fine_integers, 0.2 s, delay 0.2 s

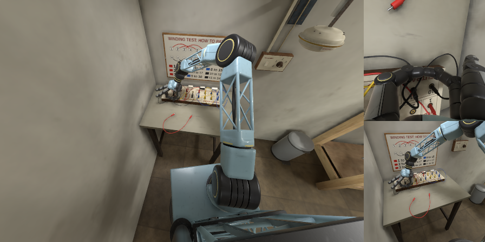R 796 210 49, -12 42 -90, 24 89 38, 0, tips 0 -12 156, 30 105 172, 0 5 157, -30 127 155. Base. Camera 12 195 787, 58 -7 -81, -12 -99 0
79555,21029,4945,-3210,-28890,-6132,0,0,-1204,15569,3034,10529,17197,0,470,15737,-3034,12650,15531,0,0,0

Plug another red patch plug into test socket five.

79957,20841,5271,-3984,-30720,-6284,0,0,-195,14875,3034,11040,16793,0,-1255,14463,-3034,12722,15458,-6,3,2
